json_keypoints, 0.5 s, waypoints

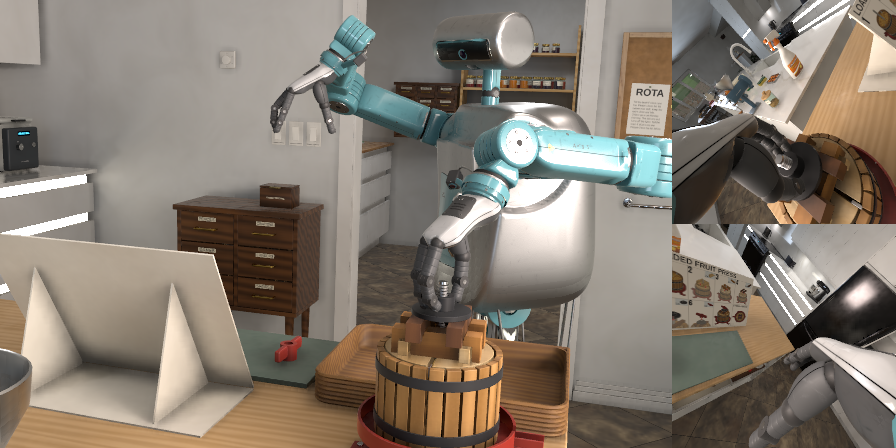R 457 -4 423, 0 0 -100, 100 0 0, 96, tips 15 -12 123, 21 106 124, 4 106 125. L 327 667 237, 0 1 -100, -80 -61 0, 40, tips 15 -19 124, 24 -74 125, 6 -74 126. Base. Camera 604 1616 506, -13 -98 -18, -99 13 3
{"right": {"points": [456.5, -3.8, 543.2, 399.0, -3.8, 422.9, 515.0, -3.8, 423.4], "thumb": [15.0, -12.0, 123.1], "index": [21.2, 105.6, 124.3], "middle": [4.0, 106.3, 125.3]}, "left": {"points": [326.8, 665.8, 357.2, 302.6, 648.5, 237.1, 350.5, 685.0, 237.4], "thumb": [15.3, -19.1, 124.3], "index": [24.1, -74.4, 125.3], "middle": [6.1, -74.4, 125.5]}, "base": [0.0, 0.0, 0.000]}

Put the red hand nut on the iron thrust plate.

{"right": {"points": [456.2, -3.8, 543.2, 399.0, -3.9, 422.8, 515.0, -3.8, 423.6]}, "left": {"points": [337.6, 642.1, 404.8, 312.7, 624.7, 284.6, 362.6, 661.6, 285.0], "thumb": [15.4, -18.5, 124.3], "index": [24.1, -75.4, 125.3], "middle": [6.1, -75.3, 125.6]}, "base": [0.3, 0.0, 0.000]}
